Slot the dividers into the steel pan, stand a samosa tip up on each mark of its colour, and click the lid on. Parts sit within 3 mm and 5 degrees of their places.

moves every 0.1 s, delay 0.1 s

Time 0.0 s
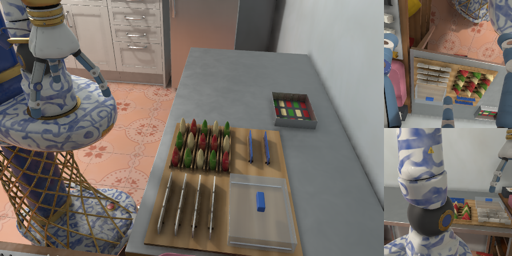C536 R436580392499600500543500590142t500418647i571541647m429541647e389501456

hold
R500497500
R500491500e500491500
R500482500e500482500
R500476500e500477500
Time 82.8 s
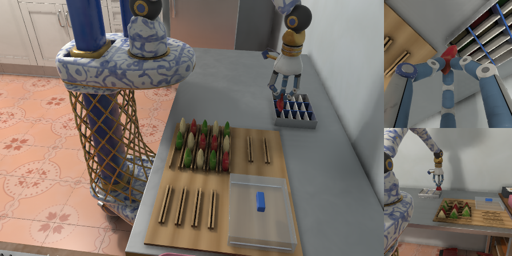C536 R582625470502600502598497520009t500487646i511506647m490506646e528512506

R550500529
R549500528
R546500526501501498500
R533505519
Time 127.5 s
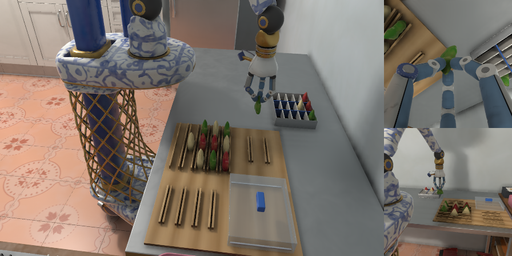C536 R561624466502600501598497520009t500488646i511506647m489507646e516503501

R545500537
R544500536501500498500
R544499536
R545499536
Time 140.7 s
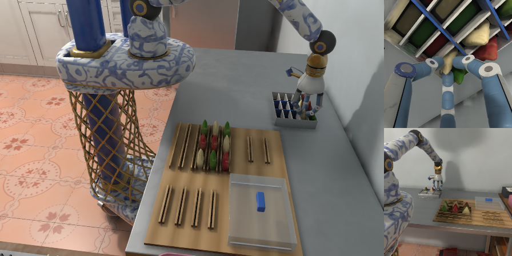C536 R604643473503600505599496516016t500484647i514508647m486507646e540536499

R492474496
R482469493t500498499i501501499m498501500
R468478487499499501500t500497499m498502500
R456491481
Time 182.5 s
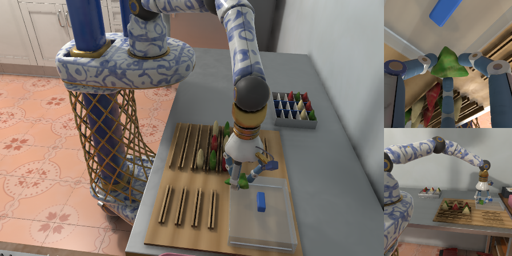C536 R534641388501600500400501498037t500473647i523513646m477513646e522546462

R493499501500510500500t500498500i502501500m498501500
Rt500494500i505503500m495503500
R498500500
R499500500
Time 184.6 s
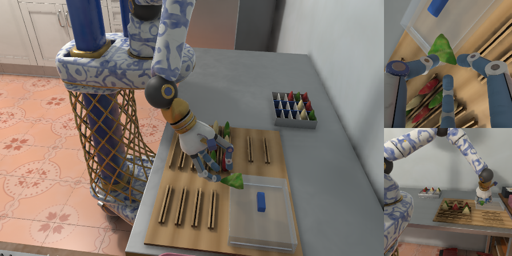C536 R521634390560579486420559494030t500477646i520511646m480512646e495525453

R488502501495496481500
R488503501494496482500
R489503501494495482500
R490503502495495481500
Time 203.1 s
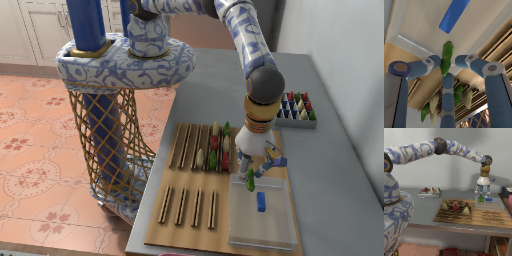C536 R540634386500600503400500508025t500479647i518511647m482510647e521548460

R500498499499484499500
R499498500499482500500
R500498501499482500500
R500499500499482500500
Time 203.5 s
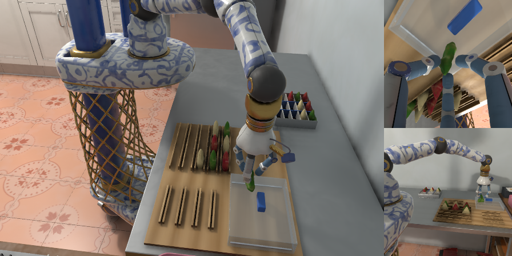C536 R540633386500600503401501485025t500479647i518511647m482510647e520547460

R500499499499483500500
R500498500499483500500e502499502
R500498500499483500500
R499499500499485500500
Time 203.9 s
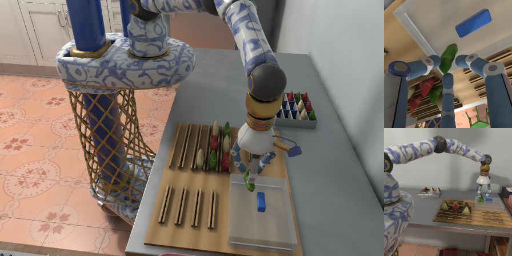C536 R540632386500600501408500460025t500479647i518511647m482510647e520546461

R499499499499489500500
R499499500500494500500
hold
R500500500
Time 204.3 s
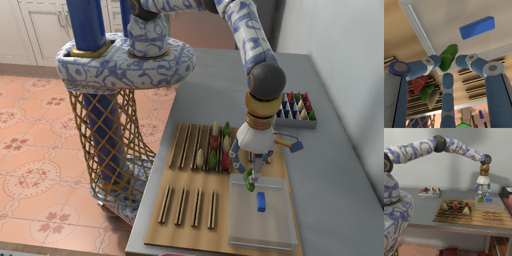C536 R540632386500600501415500448025t500479647i518511647m482510647e520545461

hold
Rt500503500i497498500m503499500
R501502500t500505500i495497500m504497500
R502504501499501500500t500505500m504497500
Rt500505500i495497500m505497500
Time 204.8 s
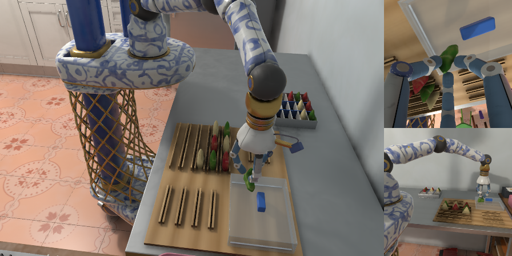C536 R540633386500600501415500448019t500482647i515509647m485509647e520545461

Rt500505500i495497500m505498500
Rt500505500i499499500m505498500
Rt500502499i497498498m503498498
Rt500504497i494496496m505496496
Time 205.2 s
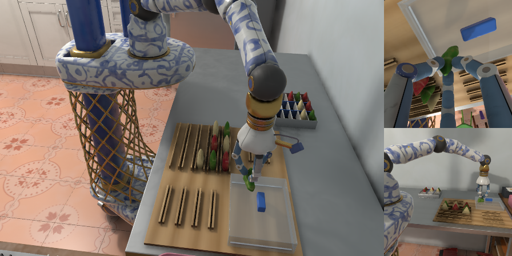C536 R540633386500600500414500449013t500486648i513508648m488508648e521545461

hold
Rt500503498i495497498m503497498
Ri496497498
Rm503498499
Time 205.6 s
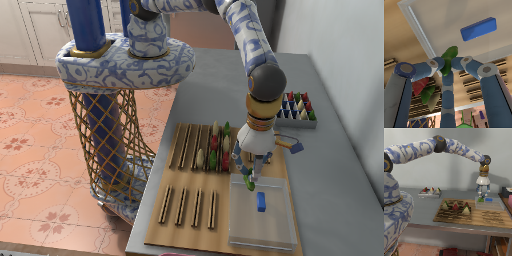C536 R540633386500600500414500449012t500485646i512507647m488506646e521545461

hold
hold
R500498500
R500496500
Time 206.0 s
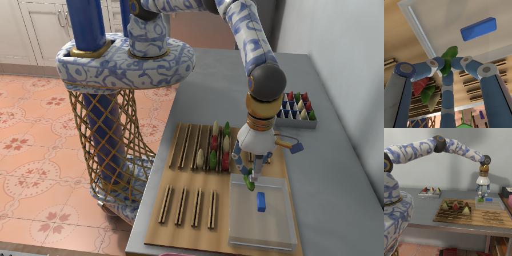C536 R540633386500600500414500449012t500485646i512507647m488507647e521545461

R500496500
hold
hold
hold
R500491500
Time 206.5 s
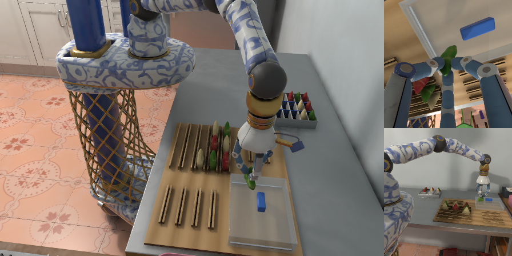C536 R540632386500600500414500449012t500485646i511507646m488507647e521545461

R500482501500499499500
R503475506500495499500
R506475513500491500500t500504499m503497498
R511483519500486501500
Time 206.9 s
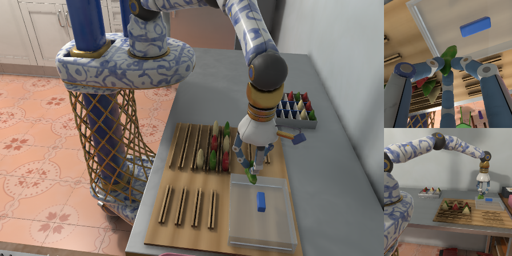C536 R541626387501600500416501446012t500485646i511507646m488507647e520540463

R513494523500482501500t500504498i497497498
R514499525500481500500
R514500525500481500500
R514499525500481500500
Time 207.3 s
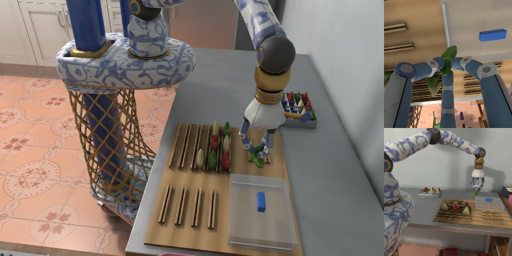C536 R546622396500600500431500428011t500486646i511507646m488506646e523533470

R514500525500480501500
R513500525500480501500
R514500525501481500500
R514500525501481500500e505492517
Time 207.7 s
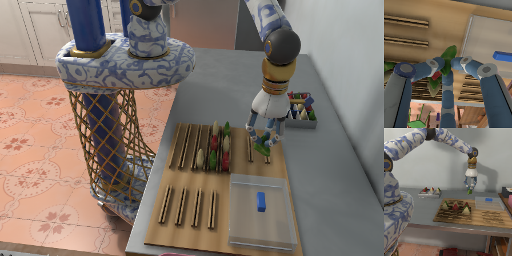C536 R552622406500600499454499411011t500486646i511507646m488506646e526527477

R514499525500481500500
R514499526500481500500
R514499525500481500500
R513500525500481501500
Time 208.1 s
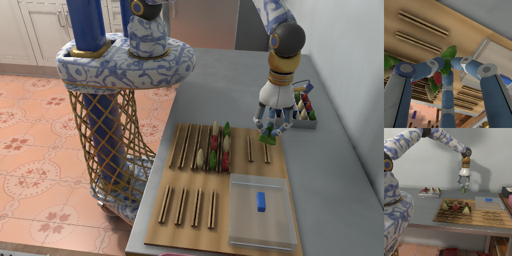C536 R558622417501600500481500402011t500486646i511507646m488506646e528523484

R514500525500481501500
R514500525501481500500
R514500524500481500500
R514500525500481500500
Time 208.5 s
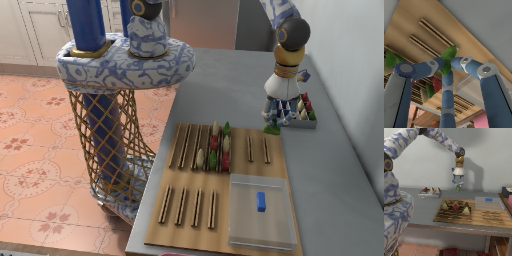C536 R564622428500600500509500400011t500486646i511507646m488506646e528520490

R513500526500481500500
R514499525500481500500
R514499524500481500500
R514500525500481499500
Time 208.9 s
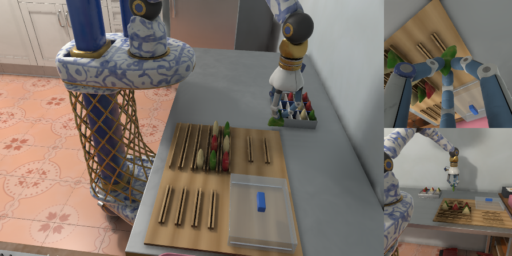C536 R569622438500600499536499407011t500486646i511507646m488506646e528517495

R513500525500481499500
R513499525500481499500
R514500525499481499500
R514500525499481499500
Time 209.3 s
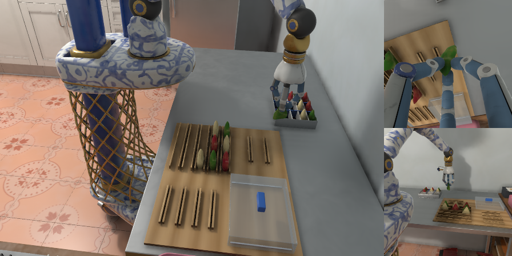C536 R575622449502600499561499421011t500486646i511507646m488506646e528515499

R513500525500481499500i498497499m503496498
R513500525500481499500
R514500525500480499500
R514499525499480499500
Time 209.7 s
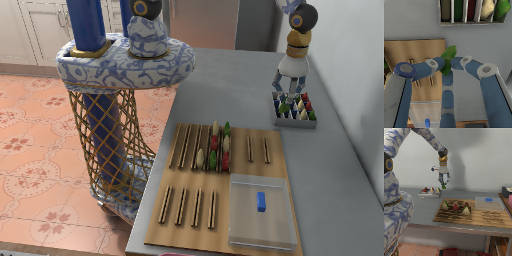C536 R581622459503600499581497441011t500486646i512507646m488506646e528513503

R514499525499481499500
R514499525500481499500
R514500525500481499500
R513500525500481499500
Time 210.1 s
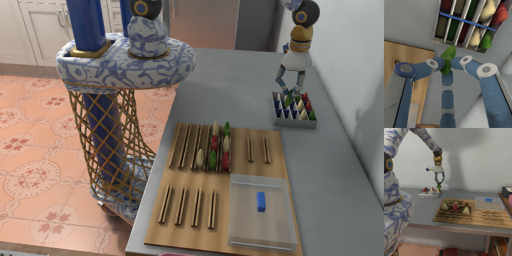C536 R587622470505600499594495466011t500485646i512507647m488506646e528513506

R513500524499481499500
R514500525499481499500e504502510
R514500525500481499500
R513503525500481499500
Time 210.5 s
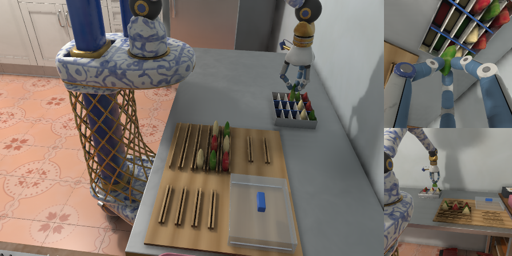C536 R593622480506600500600494494011t500485646i512507647m488506646e529513509

R512507522499482499500
R508513515500488499500
R504516506
R501511501
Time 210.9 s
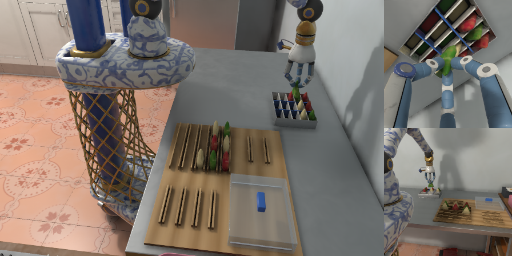C536 R598625489507600501598493518011t500485646i512507647m488506646e531515511

R500504500500500500500
hold
hold
hold
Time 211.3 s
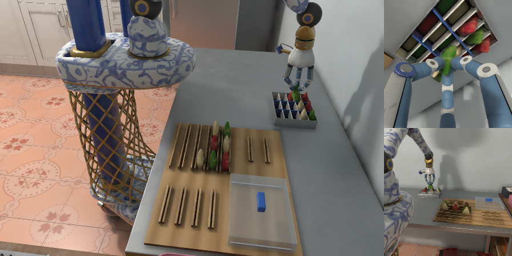C536 R598628489507600502598493519011t500485646i512507647m488506646e532517511

R501507500501500500500
R502516500502500499500
R502526500502500499500
R500531500
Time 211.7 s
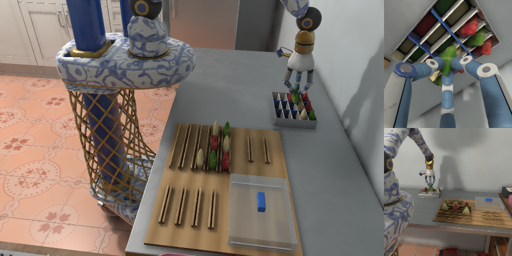C536 R599632489508600503598492518011t500485646i512507647m488506646e533519510

R500528500501500500500
R500520500
R500512500
R500507500t500503499i498498499m502498499
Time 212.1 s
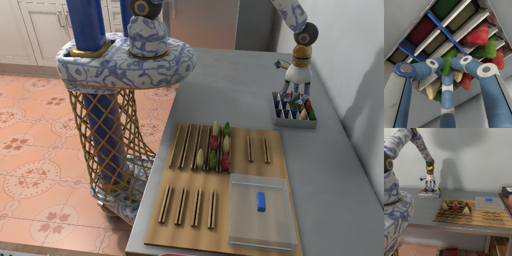C536 R599643489508600505598492518011t500485646i512507647m488506646e537525507

Rt500501500i499499500m501499500
Rt500499500i501500500m499500500
Rt500499500i501501500m499501500
Rt500498500i502501500m498501500
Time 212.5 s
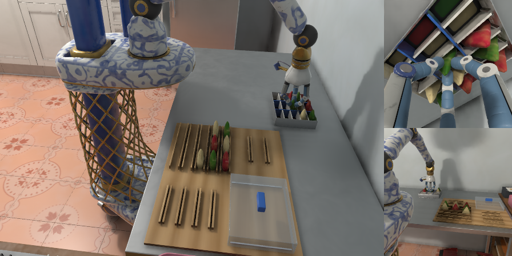C536 R599644489508600504598491518013t500484647i512507647m488506647e538526507

Ri502501500m498501500
hold
Ri502501500m498501500
hold
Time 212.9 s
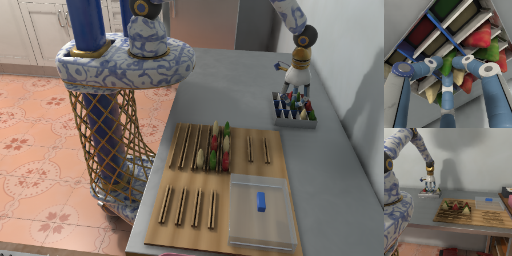C536 R599644489508600504598491518017t500483647i514508647m486507647e538527507

Rm499501500
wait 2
R500492500m500501500
R499483500
R495472497
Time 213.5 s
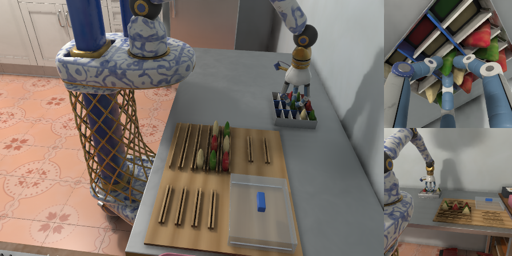C536 R599643489508600504598491518019t500483647i515509647m485508647e537526507

R489466492t500499500i501501500m499501500
R476475482499500501500
R464489473
R458498469499499502500t500499500
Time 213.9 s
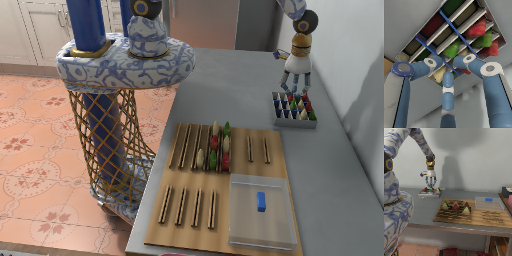C536 R594631486508600504598492519020t500482647i516509647m484509647e531517507

R456500468
R456500468499499502500
R456500468499500502500e485489486
R457500468499500503500
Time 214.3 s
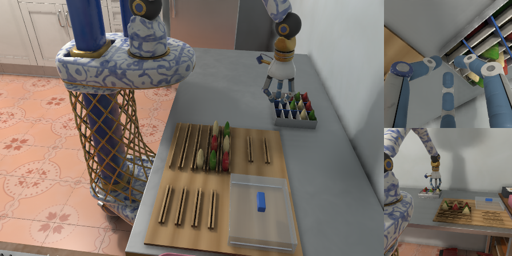C536 R576631473506600503598493520021t500481647i516509647m484510647e523509499

R457500468
R457500468499499502500
R456499468499499502500
R456499468499500502500
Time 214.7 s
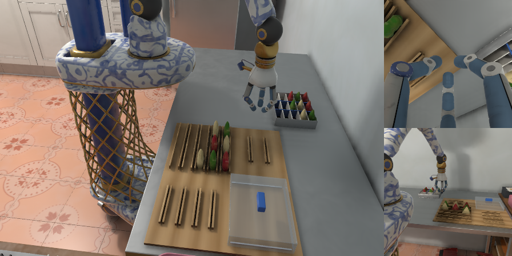C536 R557631459504600502598496520021t500481647i516509647m484510647e516505493

R457500468499500502500
R457500468499499502500
R457500468499499502500
R457500469499500502500
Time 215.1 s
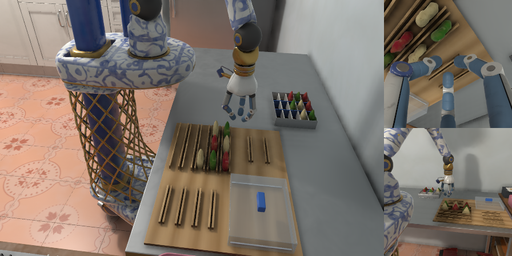C536 R539631446502600501598498521021t500481647i516509647m484510647e508503485

R461501472499500502500
R474505481
R487510490
R496508496
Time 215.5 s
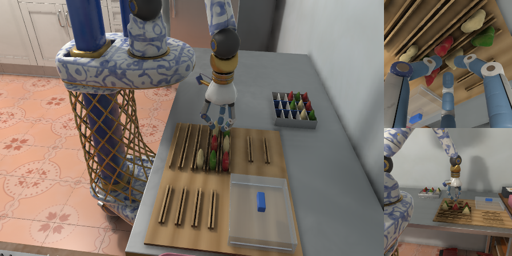C536 R523632435500600500598500522021t500481647i516509647m484510647e502503478

hold
R500500500499500500500
hold
hold
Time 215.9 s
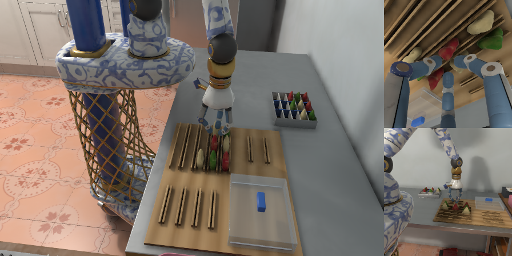C536 R522634434500600499598500522021t500481647i516509647m484510647e502504476

R500505501
R499510502
R499513502501501500500
R500513502
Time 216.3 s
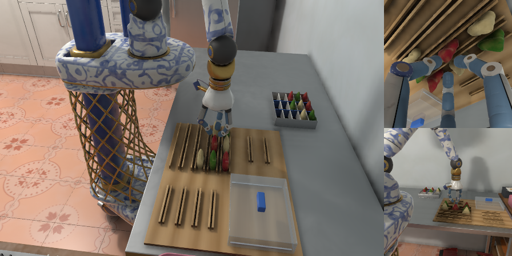C536 R522636434500600499598501522021t500481647i516509647m484510647e503506476

R500512501
R500509500t500503500i497498500m502498500
R500507500t500505500i495497500m504497500
R500505500t500505500m504497500
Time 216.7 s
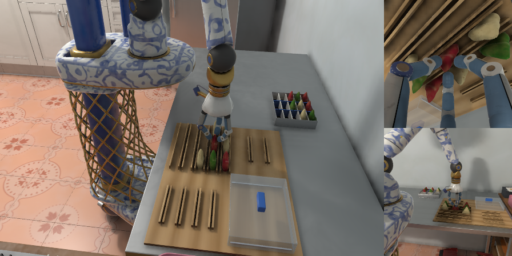C536 R522641435500600500598500521021t500482647i516509647m484509647e504509473

Rt500505500i495497500m505497500
Rt500501500i499499500m505497500
Rt500502499i497498498m502499499
Rt500504497i494496496m505497496
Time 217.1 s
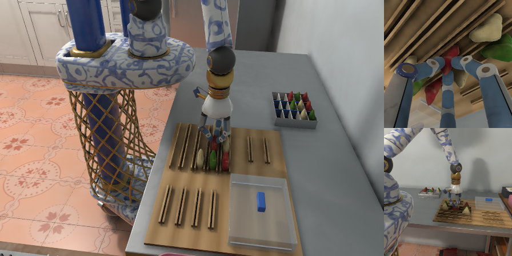C536 R522642435500600500598500521012t500486647i512507648m488507648e504509472

Rm504498497
Rt500504498i496497498
Rm503498499
hold
R500499500
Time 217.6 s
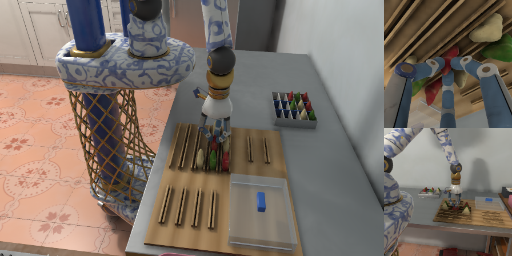C536 R522642435500600500598500521011t500486646i511507647m489507646e504509472

R500492500
R500483500
R500470501
R502461502
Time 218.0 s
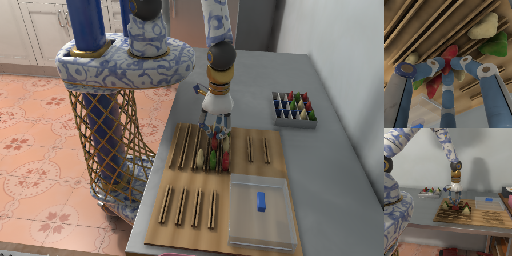C536 R522637435500600500598500521011t500486646i511507647m489507647e503507474

R510459506
R520465511
R533479518501500499500i496497498m503497498
R543493522e517501516
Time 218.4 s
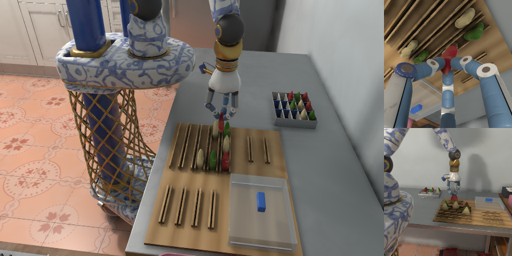C536 R528622438500600500598500521010t500486646i511507646m489507647e500499484

R547499525501500499500e522506515
R548501526
R547500526
R548500525500500498500
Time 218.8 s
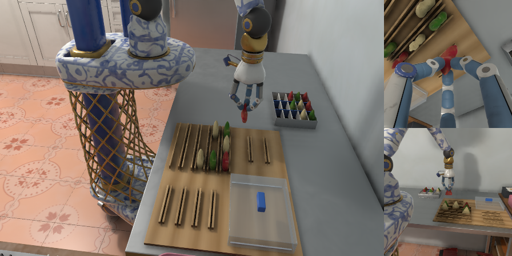C536 R548621448501600500598499521010t500486646i511506646m489506646e508500490

R548500525
R547500526501500498500
R547500526
R547500525
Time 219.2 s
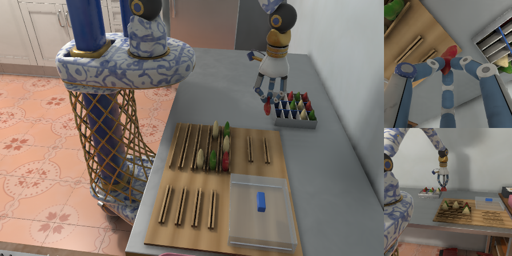C536 R568621459502600501598497521010t500486646i511506646m489506646e516505495

R548500525500500498500
R547500525
R544504524501500498500
R539508522
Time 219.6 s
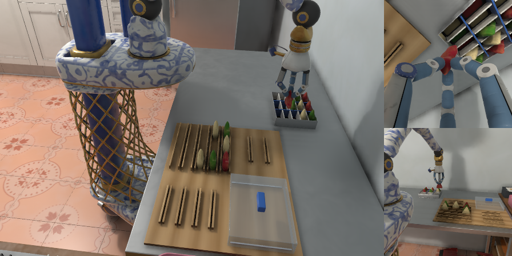C536 R588622469504600501598496520010t500486646i511506646m489506646e525512500

R526513514
R511514506
R502510501
Ri498497498
